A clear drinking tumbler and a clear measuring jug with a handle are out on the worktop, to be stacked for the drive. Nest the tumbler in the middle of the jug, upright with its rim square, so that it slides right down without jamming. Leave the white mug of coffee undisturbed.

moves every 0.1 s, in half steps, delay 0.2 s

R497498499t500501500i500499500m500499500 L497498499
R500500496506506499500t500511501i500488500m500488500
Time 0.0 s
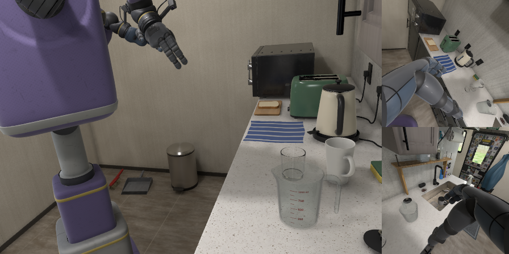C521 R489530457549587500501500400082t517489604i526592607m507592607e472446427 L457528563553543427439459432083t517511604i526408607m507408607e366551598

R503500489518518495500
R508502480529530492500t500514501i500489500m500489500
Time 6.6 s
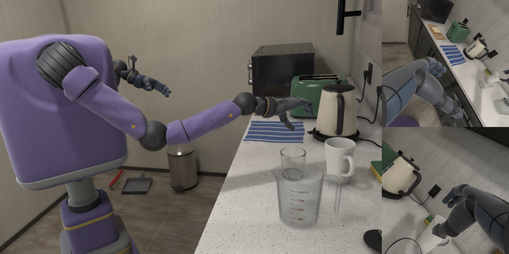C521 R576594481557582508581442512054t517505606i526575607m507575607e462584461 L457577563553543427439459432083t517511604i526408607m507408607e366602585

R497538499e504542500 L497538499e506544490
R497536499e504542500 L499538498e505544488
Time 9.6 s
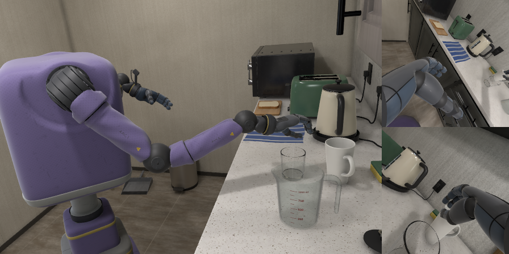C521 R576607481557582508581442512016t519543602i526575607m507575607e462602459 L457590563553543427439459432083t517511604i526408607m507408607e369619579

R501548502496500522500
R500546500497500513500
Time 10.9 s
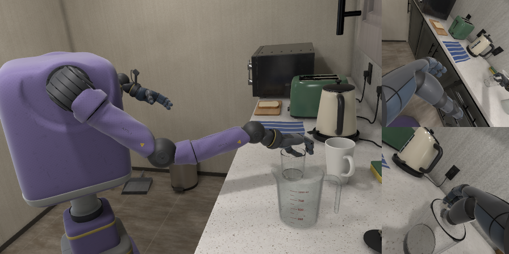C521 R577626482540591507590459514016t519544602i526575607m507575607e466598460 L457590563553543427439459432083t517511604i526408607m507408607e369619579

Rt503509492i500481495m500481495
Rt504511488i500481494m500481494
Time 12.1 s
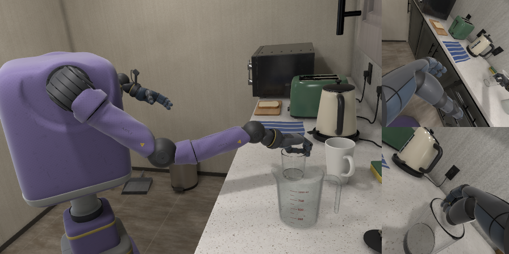C521 R577625482540591507590459514000t522554592i526561606m507561606e466598460 L457590563553543427439459432083t517511604i526408607m507408607e369619579

R495404494
R492394488500502500500
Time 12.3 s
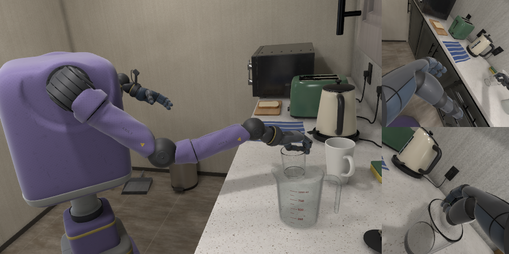C521 R577621482540592507590460514000t522554593i526561606m507561606e466598460 L457590563553543427439459432083t517511604i526408607m507408607e369619579

R489394479500504500500
R486398464500506500500
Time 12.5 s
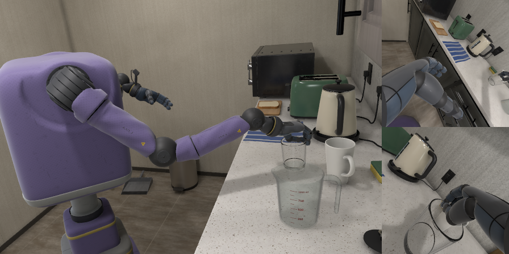C521 R577612481540591507590459514000t522554593i526561606m507561606e467597460 L457590563553543427439459432083t517511604i526408607m507408607e369619579

R484406450501506502500
R479424432501506502500
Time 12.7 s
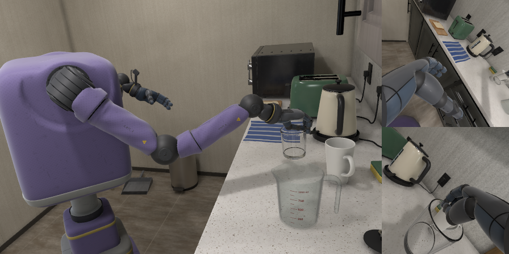C521 R576601479540591506591459513000t522554593i526561606m507561606e469595459 L457590563553543427439459432083t517511604i526408607m507408607e369619579

R473442417498508501500
R471462407498508501500
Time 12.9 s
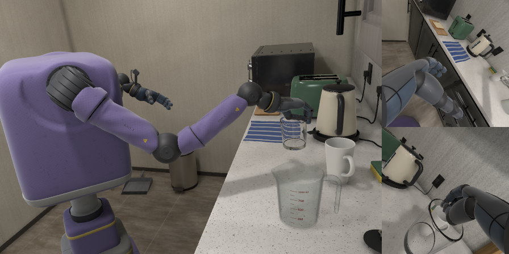C521 R575591474540592505591460510000t522554593i526561606m507561606e471593457 L457590563553543427439459432083t517511604i526408607m507408607e369619579

R470476401500508500500e492504457
R471486398501506502500
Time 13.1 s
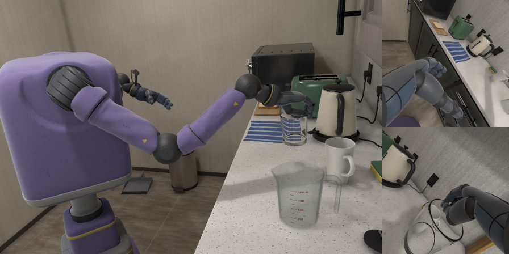C521 R572585465540592504591460508000t522554593i526561606m507561606e471592452 L457590563553543427439459432083t517511604i526408607m507408607e369619579

R470494401499506503500 L497498499
R470498401498506501500
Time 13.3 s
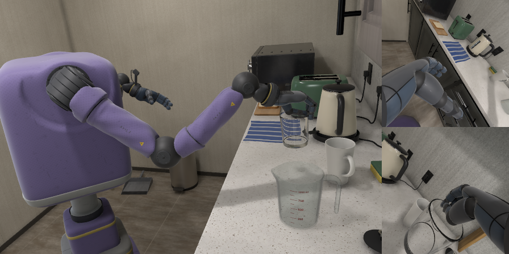C521 R569582455540592502592460505000t522554593i526561606m507561606e470593447 L457590563553543427439459432083t517511604i526408607m507408607e369619579

R472500405
R475500416500502500500
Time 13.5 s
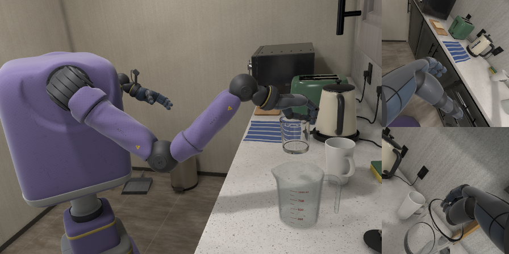C521 R566582444539592502592461503000t522554593i526561606m507561606e468593442 L457590563553543427439459432083t517511604i526408607m507408607e369619579

R478500435
R486498464
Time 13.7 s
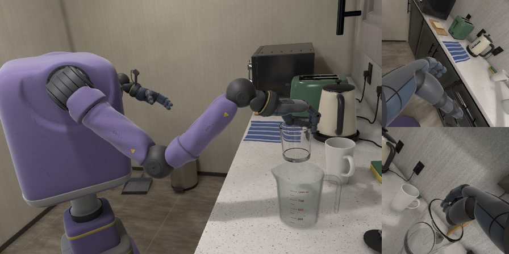C521 R563582433539592501592461502000t522554593i526561606m507561606e466594436 L457590563553543427439459432083t517511604i526408607m507408607e369619579

hold
hold
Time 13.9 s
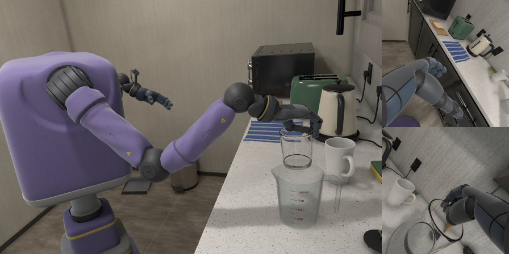C521 R561583426539592501592461502000t522554593i526561606m507561606e464594432 L457590563553543427439459432083t517511604i526408607m507408607e369619579

hold
hold
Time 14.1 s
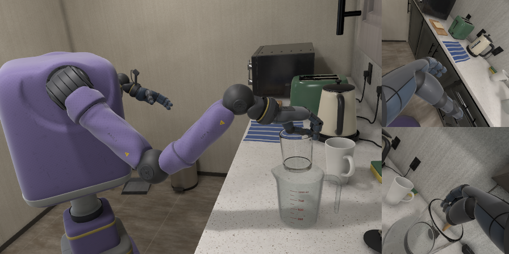C521 R561583424539592501592461502000t522554593i526561606m507561606e464594432 L457590563553543427439459432083t517511604i526408607m507408607e369619579

hold
hold
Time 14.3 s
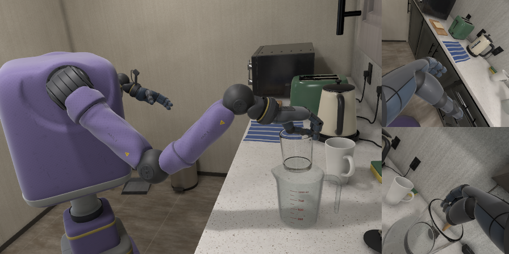C521 R561583424539592501592461502000t522554593i526561606m507561606e464594432 L457590563553543427439459432083t517511604i526408607m507408607e369619579

R496496502
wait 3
R500514509501502497500
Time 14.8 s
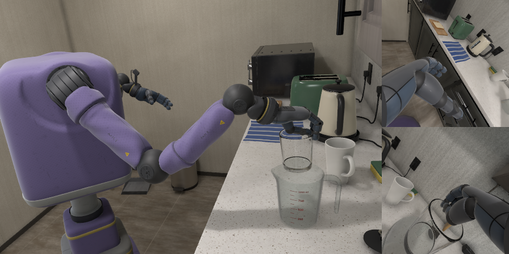C521 R561583424539592501592461501000t522554593i526561606m507561606e464594432 L457590563553543427439459432083t517511604i526408607m507408607e369619579

R502536517500502496500
R503556514499500494500
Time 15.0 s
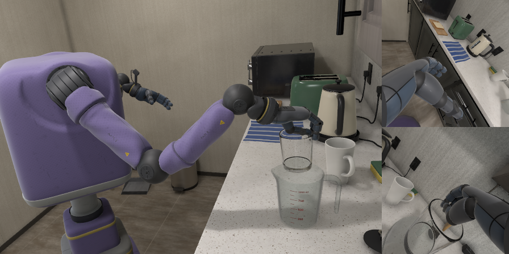C521 R561583425539592501592461501000t522554593i526561606m507561606e464594432 L457590563553543427439459432083t517511604i526408607m507408607e369619579

R500566504499500494500
R497576499
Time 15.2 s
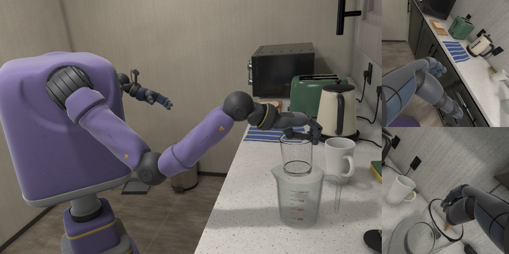C521 R562588427541591500591459501000t522554593i526561606m507561606e462597433 L457590563553543427439459432083t517511604i526408607m507408607e369619579

R496578500501500497500
R498576501
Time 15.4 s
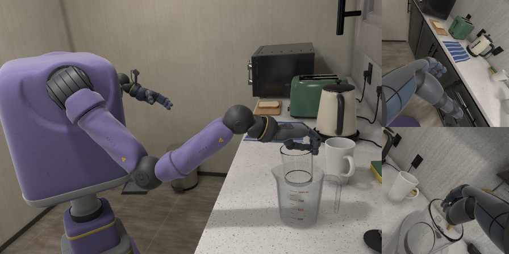C521 R562597427543590500590457501000t522554593i526561606m507561606e459600435 L457590563553543427439459432083t517511604i526408607m507408607e369619579

R497572499
R497560499
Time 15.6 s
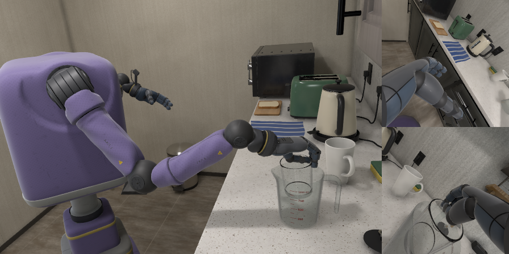C521 R562604427544590500590456501000t522554593i526561606m507561606e455603436 L457590563553543427439459432083t517511604i526408607m507408607e369619579

R497548499
R498534501e497506513
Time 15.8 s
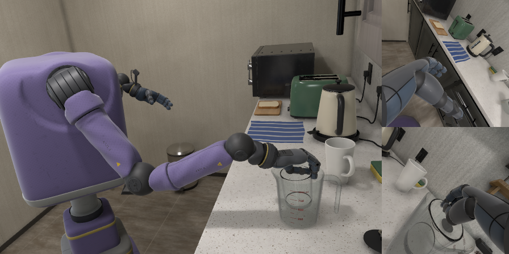C521 R562614427544590500590456501000t522554593i526561606m507561606e453605436 L457590563553543427439459432083t517511604i526408607m507408607e369619579

R496524502
R498512501
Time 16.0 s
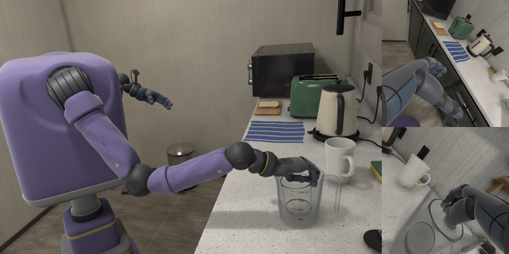C521 R562619427544590500590456501000t522554593i526561606m507561606e452606436 L457590563553543427439459432083t517511604i526408607m507408607e369619579

R497506499
R497504499
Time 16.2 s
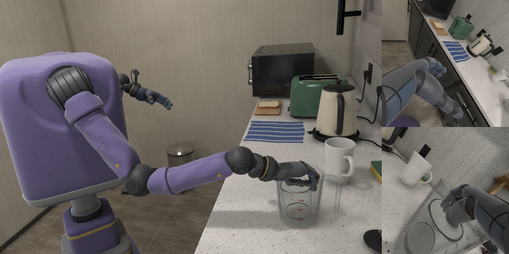C521 R562622427544590500590456501000t522554593i526561606m507561606e451607438 L457590563553543427439459432083t517511604i526408607m507408607e369619579

hold
hold
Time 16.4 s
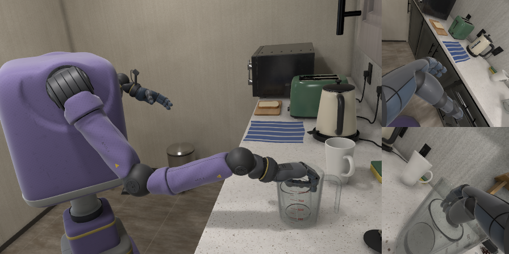C521 R562622427544590500590456501000t522554593i526561606m507561606e451607438 L457590563553543427439459432083t517511604i526408607m507408607e369619579

Rt501505498i500501499m500501499
Rt498497504i500514499m500514499
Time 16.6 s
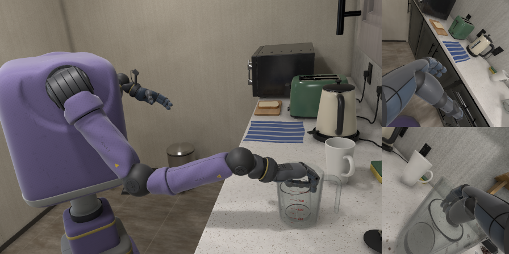C521 R561622427544590500590456501000t522554593i526561606m507561606e451607438 L457590563553543427439459432083t517511604i526408607m507408607e369619579

hold
Rt497496504i500514499m500514499
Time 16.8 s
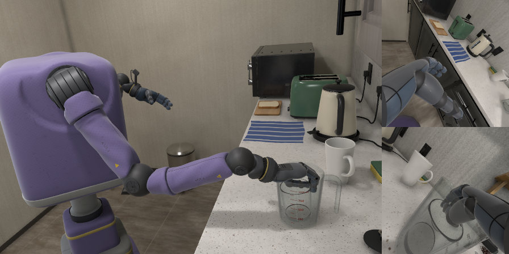C521 R561622427543590500590457501000t522554593i526562606m507562606e451607438 L457590563553543427439459432083t517511604i526408607m507408607e369619579

Rt498493505i500511499m500511499
Ri500506500m500506500
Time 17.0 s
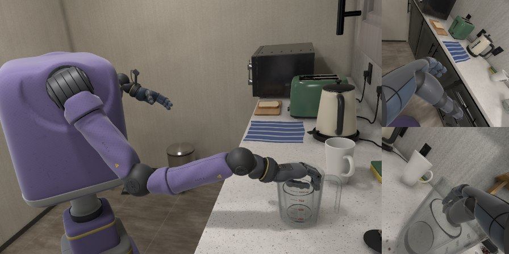C521 R562622427543590500590457501004t521552596i526572605m507572605e451607438 L457590563553543427439459432083t517511604i526408607m507408607e369619579

Rt500496503i500499502m500499502
Ri500496502m500496502
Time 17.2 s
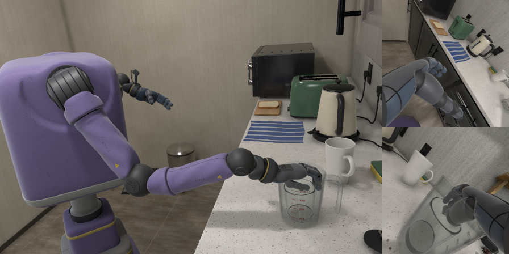C521 R562623427543590500590457501012t519549598i526577605m507577605e451607438 L457590563553543427439459432083t517511604i526408607m507408607e369619579

Rt501500500
Ri500498501
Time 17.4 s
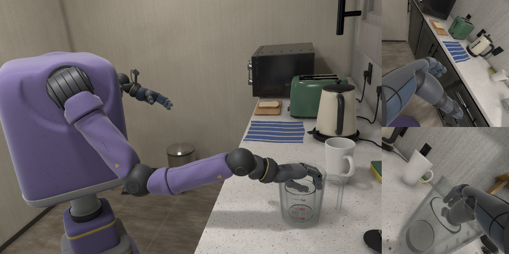C521 R562622427544590500590456501015t519546600i526577606m507577606e451607438 L457590563553543427439459432083t517511604i526408607m507408607e369619579

hold
Rm500499501
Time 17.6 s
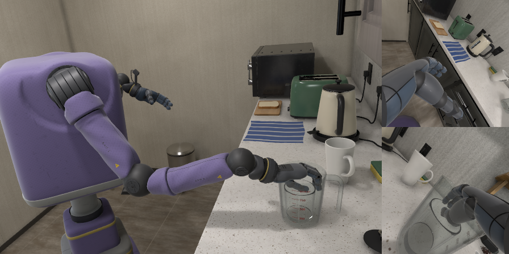C521 R562622427544590500590456501013t519546600i526575607m507575607e451607438 L457590563553543427439459432083t517511604i526408607m507408607e369619579

Ri500499501
hold
R497500499
Ri500499501m500499501
hold
Rm500498501
hold
Ri500499501
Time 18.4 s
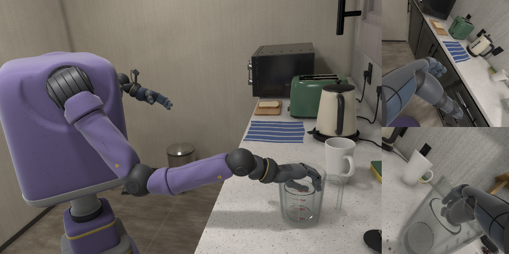C521 R562623427544590500590456501012t520547600i526574609m507574609e451607438 L457590563553543427439459432083t517511604i526408607m507408607e369619579

R497488499i500499501 L497498499
R496468497m500498501
R495444498i500499501
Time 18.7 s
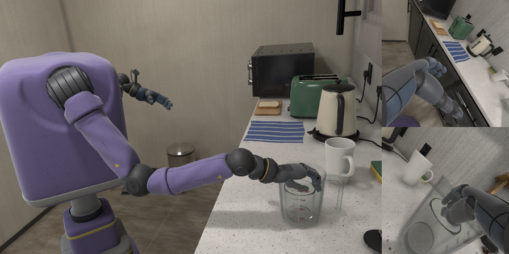C521 R562622427543590500590457501011t520547600i526574609m507574609e451607438 L457590563553543427439459432083t517511604i526408607m507408607e369619579

R496428500
R497422499
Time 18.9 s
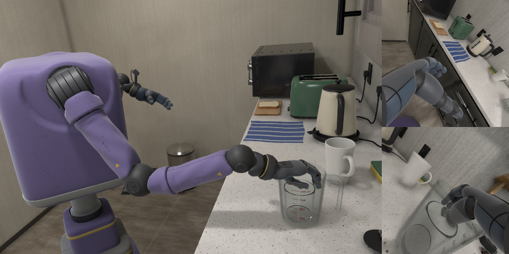C521 R562619426544590500590456501010t520547600i526573610m507573610e451607437 L457590563553543427439459432083t517511604i526408607m507408607e369619579

R497422499
R497438499
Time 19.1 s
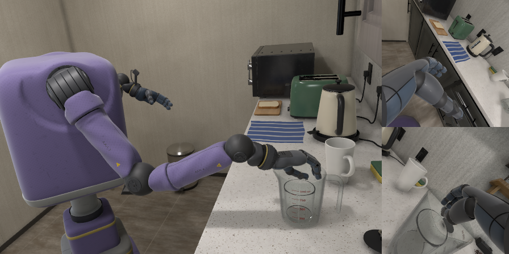C521 R561611427544590500590456501010t520547600i526572610m507572610e453606437 L457590563553543427439459432083t517511604i526408607m507408607e369619579

R496468500
hold
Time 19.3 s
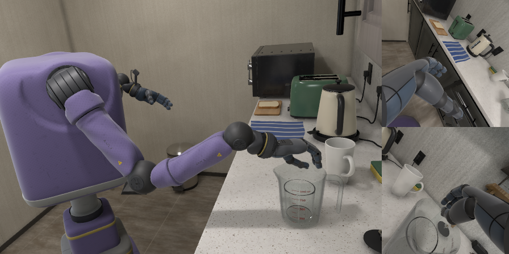C521 R562603426544590500590456501010t520547600i526572610m507572610e455604436 L457590563553543427439459432083t517511604i526408607m507408607e369619579

hold
hold
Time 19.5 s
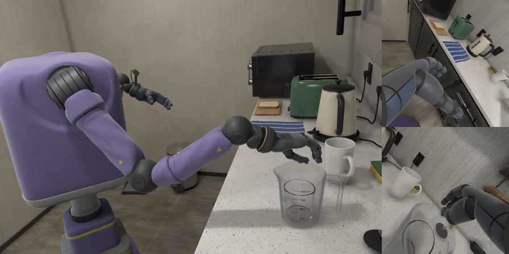C521 R561601427544590500590456501010t520547600i526572610m507572610e456603435 L457590563553543427439459432083t517511604i526408607m507408607e369619579

R496474500499500494500t497468506i500495496m500495496
R488452499498500487500t497455506i500507496m500507496
R478442500501500484500t497447503i500520497m500520497
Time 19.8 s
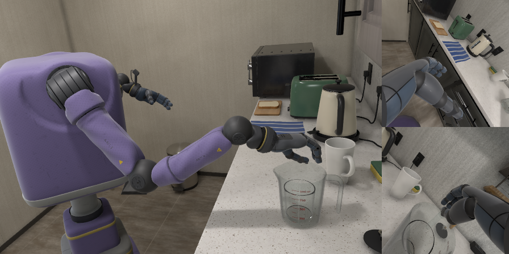C521 R561601426544590500590456501010t520547600i526572610m507572610e456603435 L457590563553543427439459432083t517511604i526408607m507408607e369619579

R469444500501500484500t499463499i500522499m500522499
R460448500501500484500
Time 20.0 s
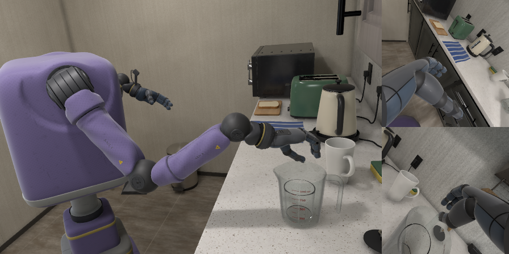C521 R561596426548588500588452501029t518526605i526570608m507570608e456603435 L457590563553543427439459432083t517511604i526408607m507408607e369619579

R450452499501500484500e476518506
R448462500500500487500
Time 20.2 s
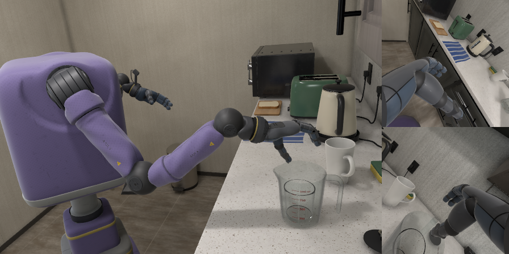C521 R558590427553585500585447501074t517497606i526586607m507586607e454604435 L457590563553543427439459432083t517511604i526408607m507408607e369619579

R453472499499500489500
R457480499500500491500
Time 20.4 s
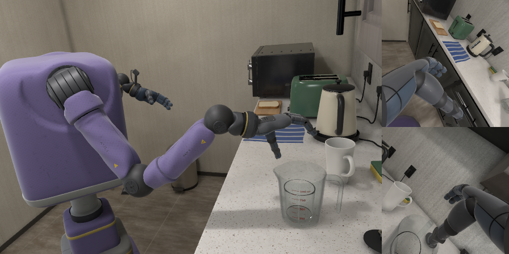C521 R555586427557582500582443501082t517490605i526591607m507591607e451606435 L457590563553543427439459432083t517511604i526408607m507408607e369619579

R464484500500500491500
R478490500
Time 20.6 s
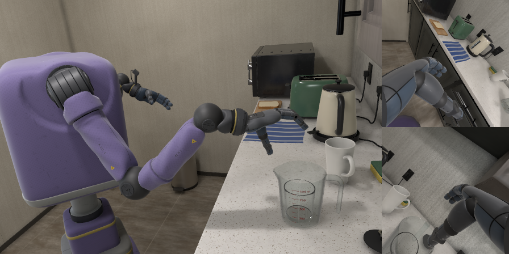C521 R549582427561579500579439501082t517489604i526592607m507592607e448608435 L457590563553543427439459432083t517511604i526408607m507408607e369619579

hold
hold
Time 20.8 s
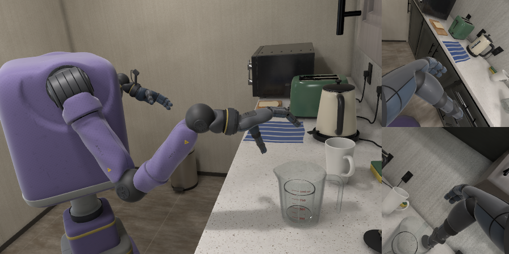C521 R544580427564577500577436501082t517489604i526592607m507592607e445610435 L457590563553543427439459432083t517511604i526408607m507408607e369619579

hold
hold
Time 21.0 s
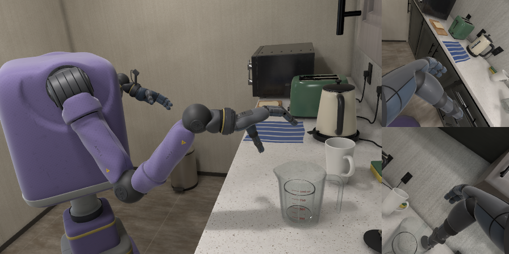C521 R544580427565576500576435501082t517489604i526592607m507592607e445610435 L457590563553543427439459432083t517511604i526408607m507408607e369619579

hold
hold
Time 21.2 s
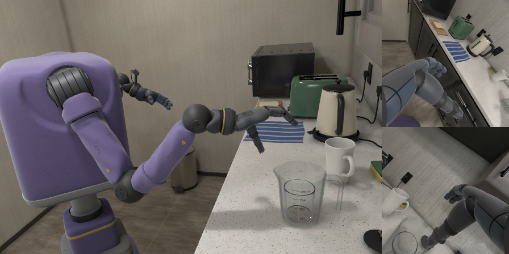C521 R544580427564576500576436501082t517489604i526592607m507592607e445610435 L457590563553543427439459432083t517511604i526408607m507408607e369619579

hold
hold
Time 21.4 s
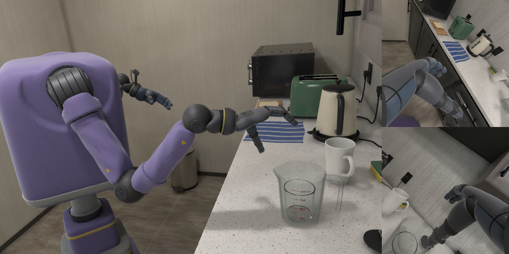C521 R544580427564576500576436501082t517489604i526592607m507592607e445610435 L457590563553543427439459432083t517511604i526408607m507408607e369619579

hold
hold
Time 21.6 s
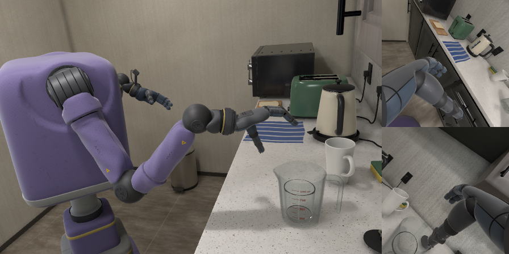C521 R544580427564576500576436501082t517489604i526592607m507592607e445610435 L457590563553543427439459432083t517511604i526408607m507408607e369619579

done
